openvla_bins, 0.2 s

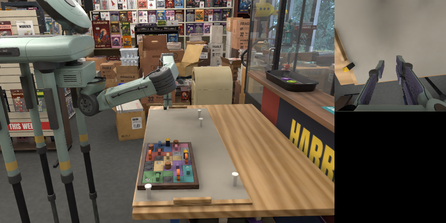R 7 -48 1451, 2 94 33, -13 33 -93, 30. Base. Camera 550, -2 -94 -34

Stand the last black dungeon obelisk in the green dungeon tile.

121 116 174 127 95 116 64 128 128 128
